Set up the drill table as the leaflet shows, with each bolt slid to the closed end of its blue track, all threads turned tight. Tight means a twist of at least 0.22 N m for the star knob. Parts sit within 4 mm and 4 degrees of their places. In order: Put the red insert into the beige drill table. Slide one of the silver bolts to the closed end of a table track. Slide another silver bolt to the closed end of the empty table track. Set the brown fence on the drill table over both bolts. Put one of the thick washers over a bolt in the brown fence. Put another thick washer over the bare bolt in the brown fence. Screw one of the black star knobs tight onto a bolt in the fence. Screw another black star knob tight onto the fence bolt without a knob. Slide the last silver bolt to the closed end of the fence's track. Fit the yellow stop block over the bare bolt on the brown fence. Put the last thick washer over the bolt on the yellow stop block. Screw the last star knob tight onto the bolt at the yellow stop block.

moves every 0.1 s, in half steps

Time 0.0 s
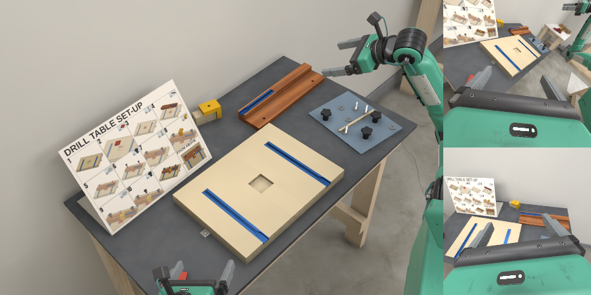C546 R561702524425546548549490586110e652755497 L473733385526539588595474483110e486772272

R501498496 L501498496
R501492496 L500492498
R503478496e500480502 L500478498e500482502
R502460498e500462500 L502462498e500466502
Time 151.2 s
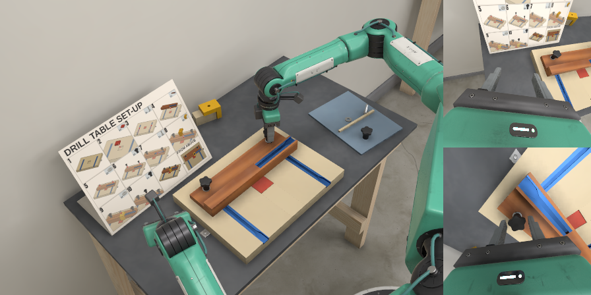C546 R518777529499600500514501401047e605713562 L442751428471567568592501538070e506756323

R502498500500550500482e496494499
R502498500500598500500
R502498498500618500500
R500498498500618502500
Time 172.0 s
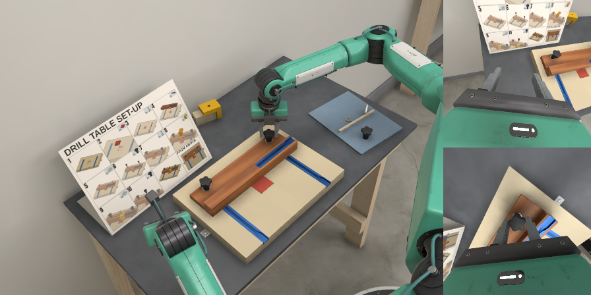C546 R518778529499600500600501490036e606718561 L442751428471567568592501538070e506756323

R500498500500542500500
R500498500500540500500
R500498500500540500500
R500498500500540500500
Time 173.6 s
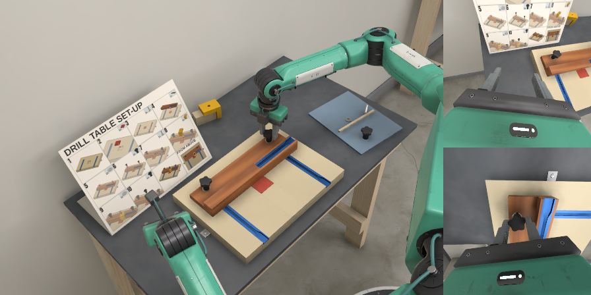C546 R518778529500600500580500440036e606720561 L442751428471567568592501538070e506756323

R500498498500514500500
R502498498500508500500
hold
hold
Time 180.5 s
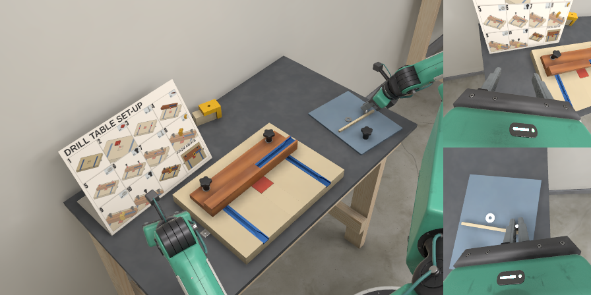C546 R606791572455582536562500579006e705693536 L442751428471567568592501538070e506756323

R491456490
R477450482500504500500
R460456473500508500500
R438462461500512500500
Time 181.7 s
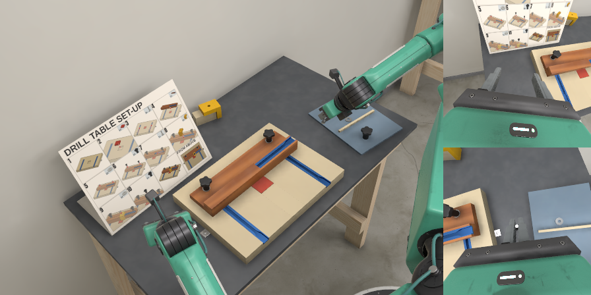C546 R561774543467582547582500558006e658710564 L442751428471567568592501538070e506756323

R405484438502518500500
R405484438500518500500
R411492439500518500500
R431500452500514500500
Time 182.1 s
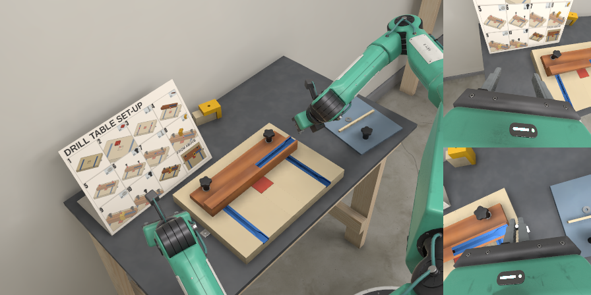C546 R540771530473582551589500546006e622714565 L442751428471567568592501538070e506756323

R457508468500508500500e425510488
R480506485500504502500
hold
hold
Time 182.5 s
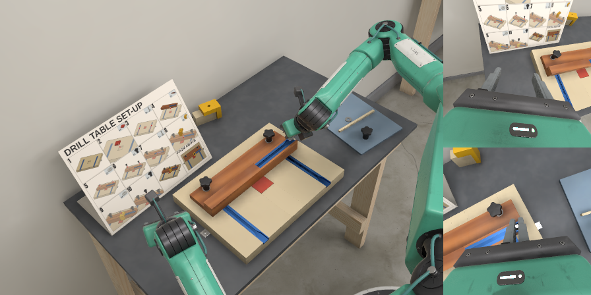C546 R534772526476582552591500542006e612716563 L442751428471567568592501538070e506756323

hold
hold
hold
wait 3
R502506498
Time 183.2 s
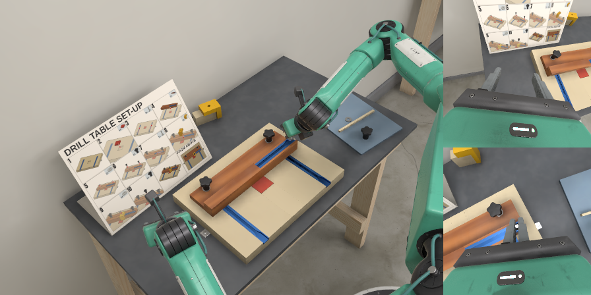C546 R534773526475582552591500542006e612716563 L442751428471567568592501538070e506756323

R502514498
R500516498
R500514498
hold
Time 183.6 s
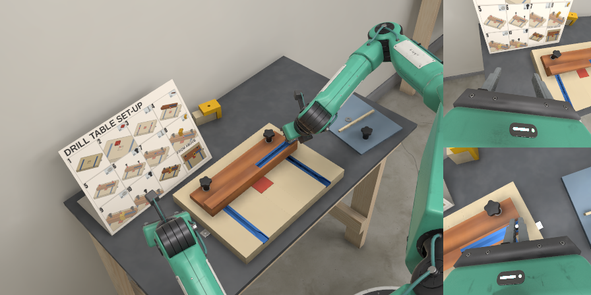C546 R534776526475582552591500542006e612717563 L442751428471567568592501538070e506756323

R500500498
R493498493
R486498486
R481498481
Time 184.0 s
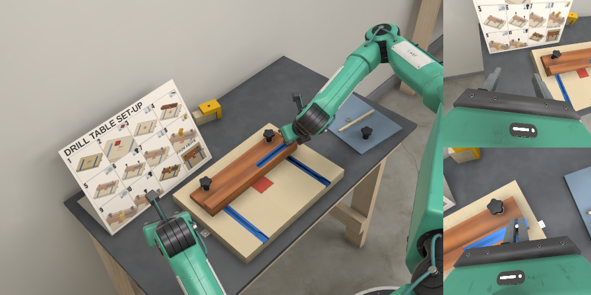C546 R532776524475582552591500542006e610718562 L442751428471567568592501538070e506756323

R481498479
R481498479
R480498476
R471498469
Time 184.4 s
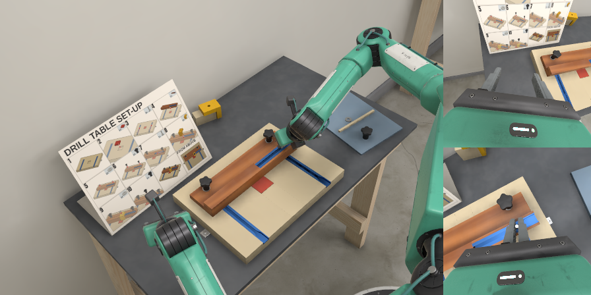C546 R527776519475582552591500542006e603719560 L442751428471567568592501538070e506756323

R460498459e437502475
R448498449
R443498442
R452498449
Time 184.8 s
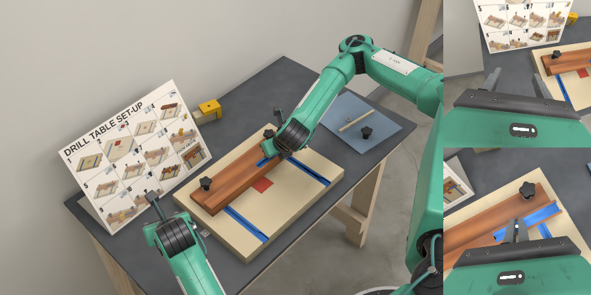C546 R516776509476582552591500542006e588721554 L442751428471567568592501538070e506756323

R462498459
R465498464
R470498471
R483498479
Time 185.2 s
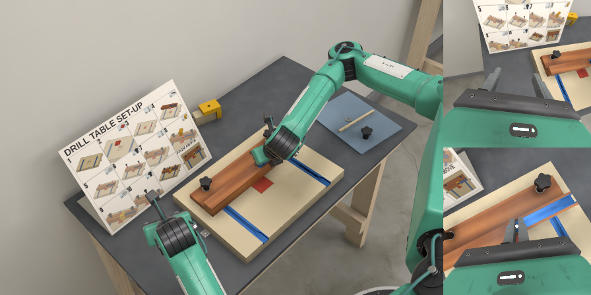C546 R510776502476582552591500542006e579722548 L442751428471567568592501538070e506756323

R494498489
hold
hold
R504498499
R501498496
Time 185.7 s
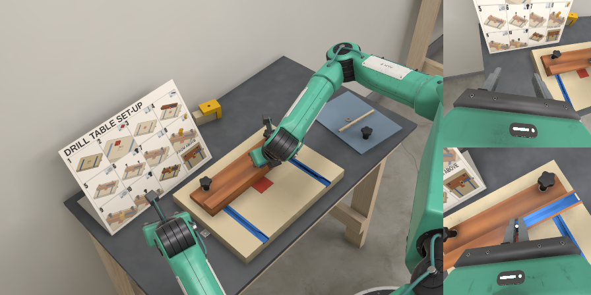C546 R509776502475582552591500542006e578722547 L442751428471567568592501538070e506756322

R499498496
R497498493
R497498493
R502498500
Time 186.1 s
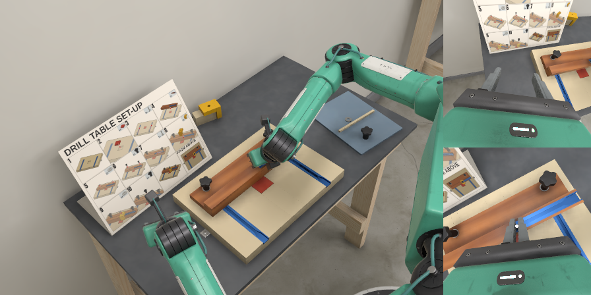C546 R508776501476582553591500542006e577722546 L442751428471567568592501538070e506756323

hold
hold
R502498498
hold
hold
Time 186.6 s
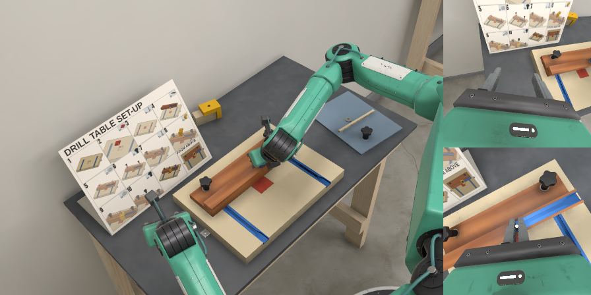C546 R508776501475582552591500542006e577722546 L442751428471567568592501538070e506756323

R502498498500500500518
hold
hold
hold
R502498500500500502500
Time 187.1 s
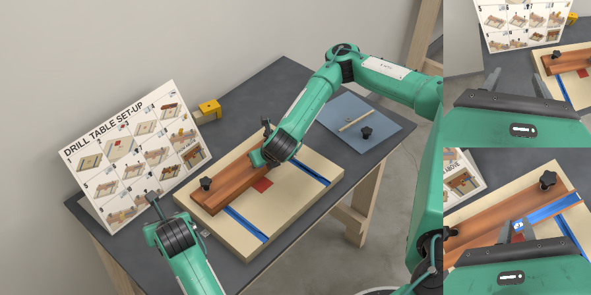C546 R508776501476582552591500542024e577722546 L442751428471567568592501538070e506756323

R499486508500496502500
R492468521500488502540
R483464542501478504540
R473476564503466507540
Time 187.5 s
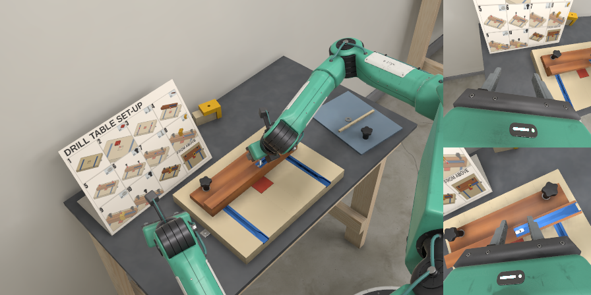C546 R506771505469581550587502550056e581719550 L442751428471567568592501538070e506756323

R461488587503452509520
R454496604503440509500
R450498615504434511500e602484543
R448502615504434513500e592484533
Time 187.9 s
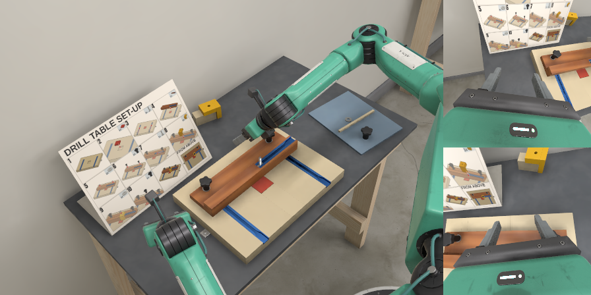C546 R496770526447577535559504581076e601715560 L442751428471567568592501538070e506756323

R449504613502434512500
R451504610502434511500
R457502598504442511500e521478508
R466500580502454511500 Le499502504
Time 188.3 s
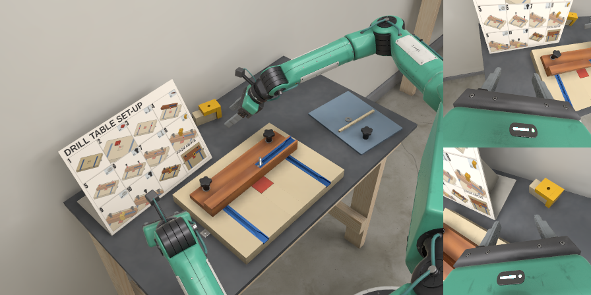C546 R485772549431572508516505599076e612711564 L442751428471567568592501538070e506757323

R471496564503462509500e492500497
R474496559503464509500
R478504561503464507500e473550491
R473500564505462507500e466570484
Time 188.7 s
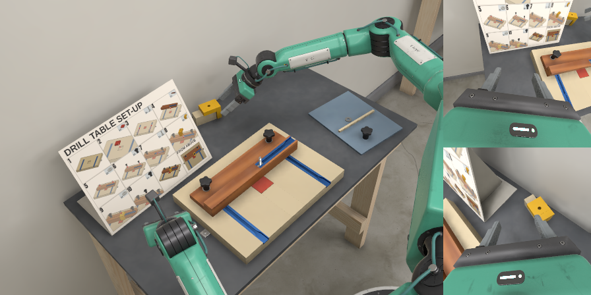C546 R479772563428569490489504599076e610714563 L443751428471567568592501538070e506756322

R471500562505460507500e447578475
R476500559503462507500e433560466
R481500554503464507500
R488498537503474507500
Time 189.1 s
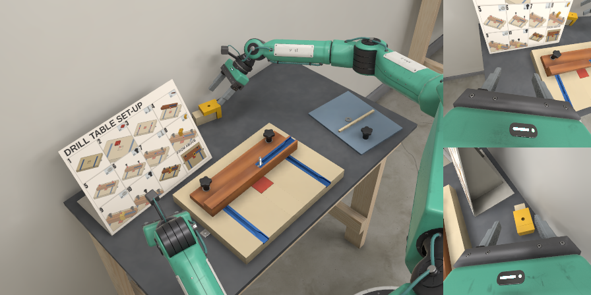C546 R473772577431566470461501592076e597727557 L442751428471567568592501538070e506756323

hold
hold
R502496500
hold
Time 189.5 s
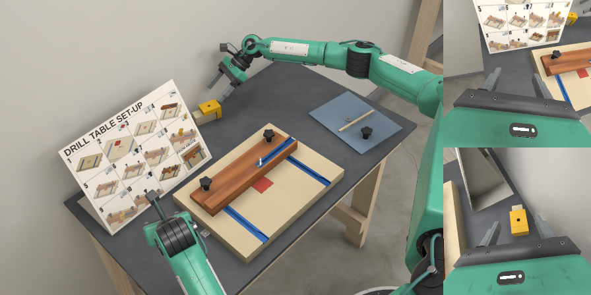C546 R473772579431565467457500590076e594727555 L443751428471567568592501538070e506756323

hold
R502498498
R502498498500500500500
hold
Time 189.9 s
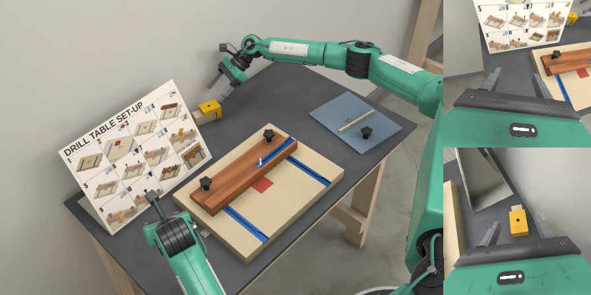C546 R472773579431565468457500590076e594727555 L442751428471567568592501538070e506756323

R503496496
hold
hold
hold
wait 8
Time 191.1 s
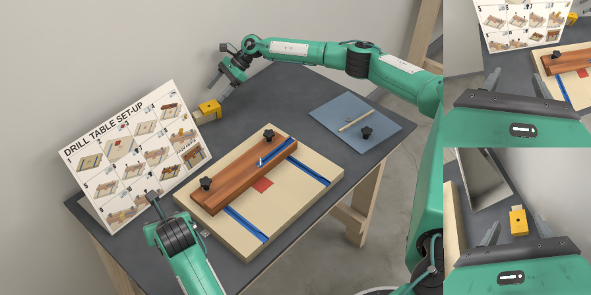C546 R473772579431565468457500590076e594727555 L442751428471567568592501538070e506756323

R493516493500500500490
R486534489
R486540489500498498500
R491536492
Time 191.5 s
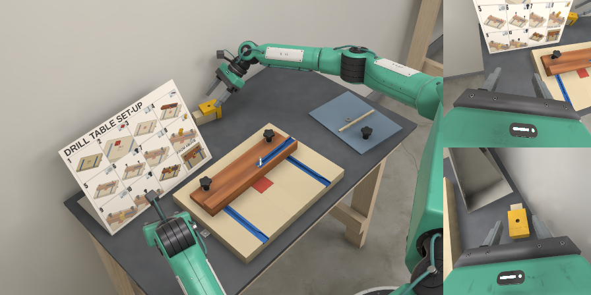C546 R470779578432565467456500590066e590730552 L442751428471567568592501538070e506756323

R495532493
R499528496
R501516496
hold
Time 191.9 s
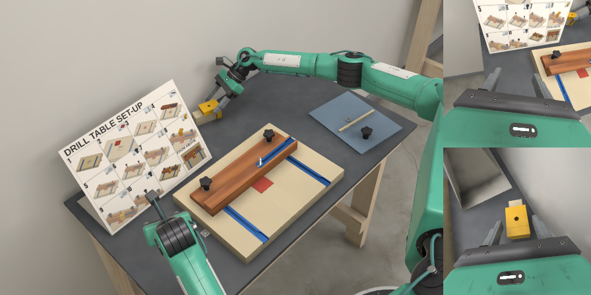C546 R469785577432566467456500590066e587733550 L442751428471567568592501538070e506756323

hold
R503496496500500500460
R503496496500500500460
R502496498500500500460
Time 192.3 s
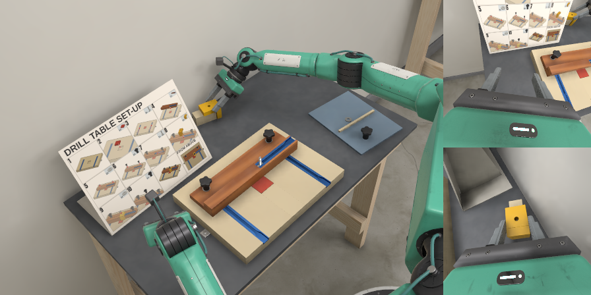C546 R469785577432566467456500590047e587733550 L442751428471567568592501538070e506756323

R502498498500500500490
R502498498500500500490
R503498496500500500490
hold
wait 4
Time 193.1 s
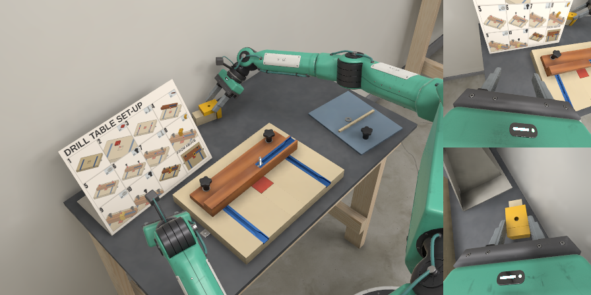C546 R469785577432566467456500590047e587733550 L442751428471567568592501538070e506756323

R504472499
R508444501
R508418501
R507406495500502500500
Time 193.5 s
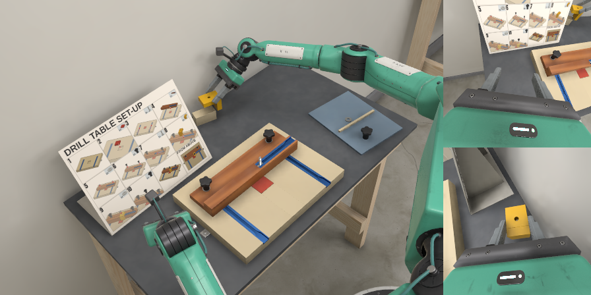C546 R470773578432566467456500590047e590728553 L442751428471567568592501538070e506756323

R514400476500510500500
R524402451500518500500
R538432429500528500500
R545460412500536500500
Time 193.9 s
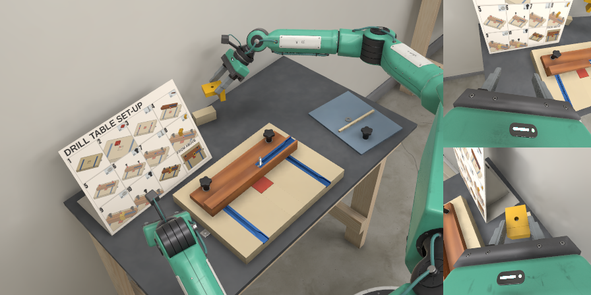C546 R476756567428566480472499596047e605719561 L442751428471567568592501538070e506756323

R548482405498536502500
R546490404498534502500
R547496402498536500500e533488508
R549496399498540500500e518512501
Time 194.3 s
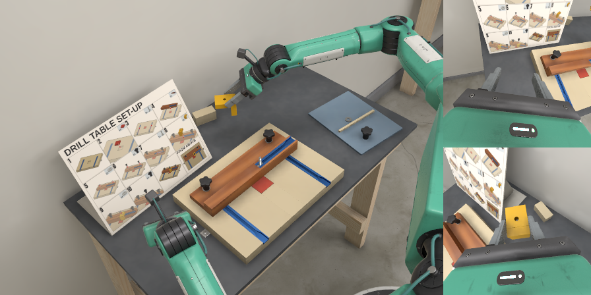C546 R486755547424566499499500600047e619713565 L442751428471567568592501538070e506756323

R554498395500542500500e502520498
R558496392500544500500
R559498390500546500500
R559496388500548500500e432516485
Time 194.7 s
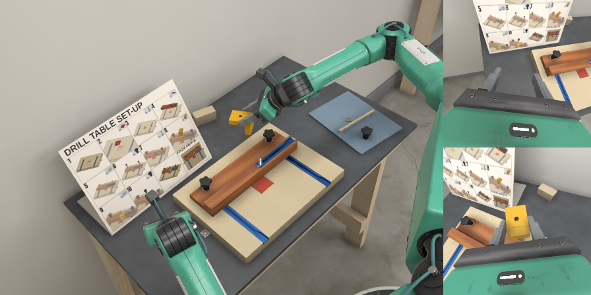C546 R499754524428565523531500595047e617717564 L442751428471567568592501538070e506756323

R561498389500548500500e411512477
R561500389500546500500e392520466
R561510389500546500500e376532451
R561522390500546500500e364518439
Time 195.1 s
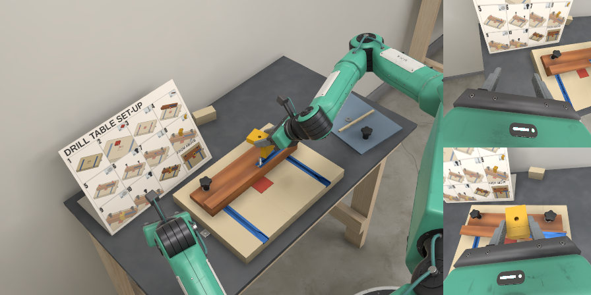C546 R512756500439565545561502579047e596722557 L442751428471567568592501538070e506756323

R555534404500540498500e369486434
R537544437500526498500e409474450
R519546471500514498500e448476469
R510530491e478488486
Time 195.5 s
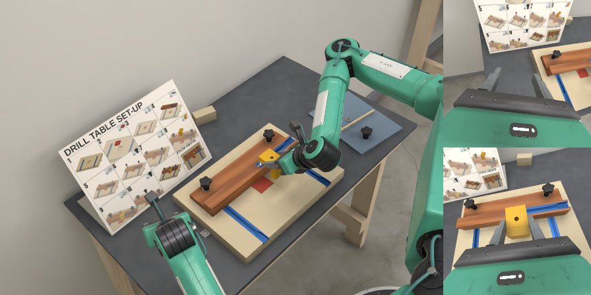C546 R518765489447565555573502568047e577718547 L442751428471567568592501538070e506756323

Re493496495
R502500500
hold
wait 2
R502498502
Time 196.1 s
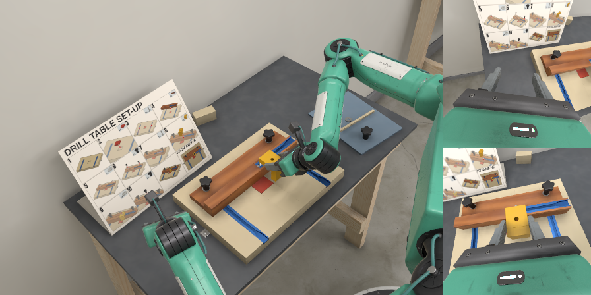C546 R518765489448565555573501568047e576718546 L442751428471567568592501538070e506756323

hold
hold
hold
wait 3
R487500516e503478505
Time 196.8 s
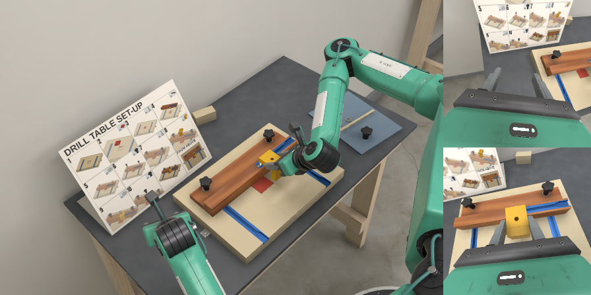C546 R518766489448565555573501568047e576718546 L442751428471567568592501538070e506756323

R472500532e508456512
R467500537e508448512
R470502534e507460507
R480504525e505476505
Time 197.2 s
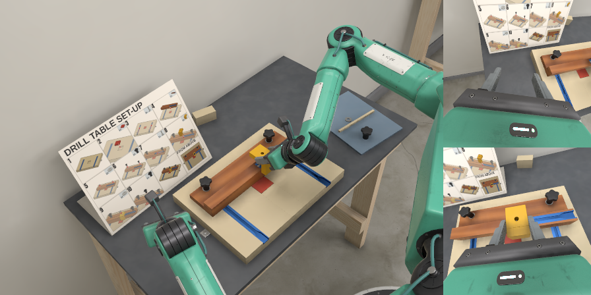C546 R511766497448565555573501568047e578709548 L442751428471567568592501538070e506756323

R489506514e504492503
R497506506e502506500
hold
hold
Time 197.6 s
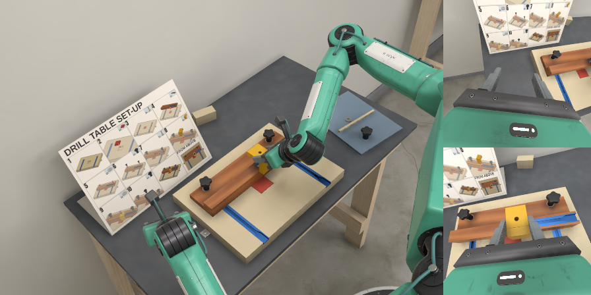C546 R510767498448565555573502568047e578708549 L442751428471567568592501538070e506755322

hold
R502500500
R502502500
R502506500
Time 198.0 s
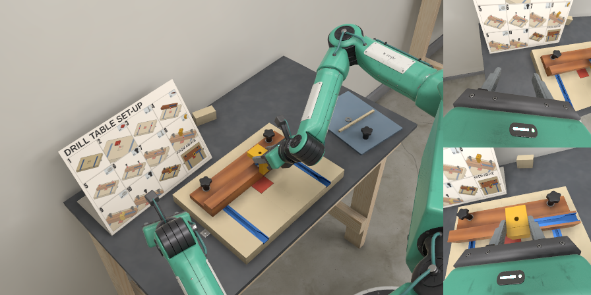C546 R510768498448565555573501568047e578708549 L442751428471567568592501538070e506755322

R502510498
R502510498
R502508500500498500500
R502508500
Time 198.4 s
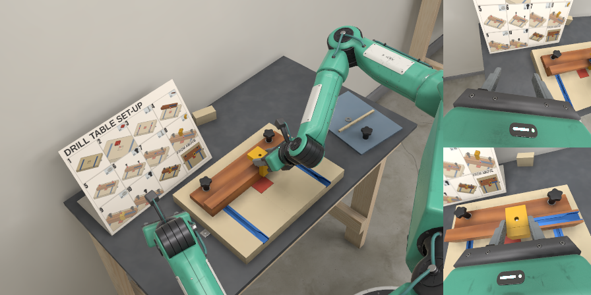C546 R510770498447565554573501569047e578710549 L442751428471567568592501538070e506755322

R502508500
R502510498
R502510498
R502510500
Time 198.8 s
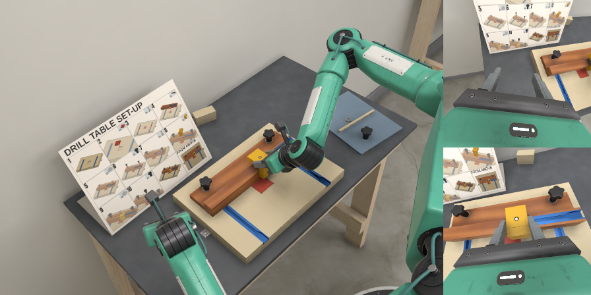C546 R510773498447565554573501569047e578711548 L442751428471567568592501538070e506755322

R502508500
R502508500
R502508498
R502508498
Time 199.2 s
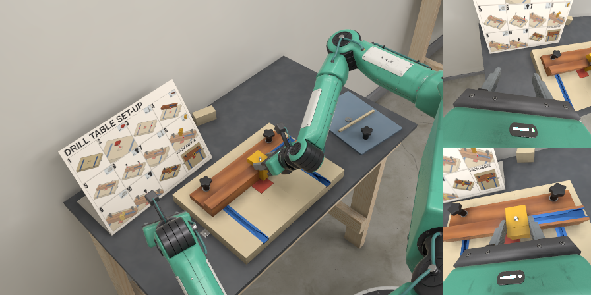C546 R510775498447565554573501569047e578712548 L442751428471567568592501538070e506755322

R502508500
R502508500
hold
R502498500
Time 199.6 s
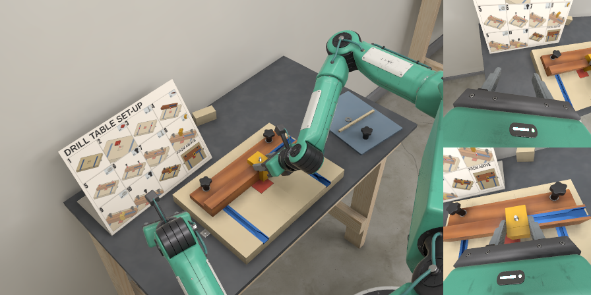C546 R510776498447565555573501569047e578713548 L442751428471567568592501538070e506755322

hold
hold
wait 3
R502498500500500500516
hold
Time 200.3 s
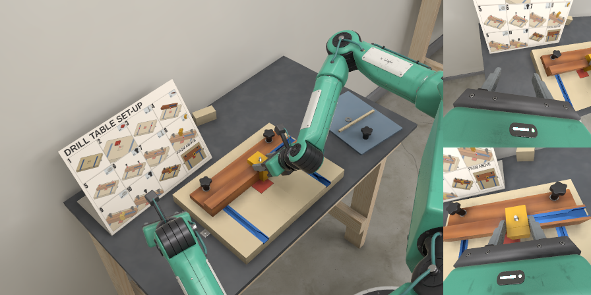C546 R510776498447565554573501569061e578713548 L442751428471567568592501538070e506755322

hold
R502498498
R504486501
R509464508
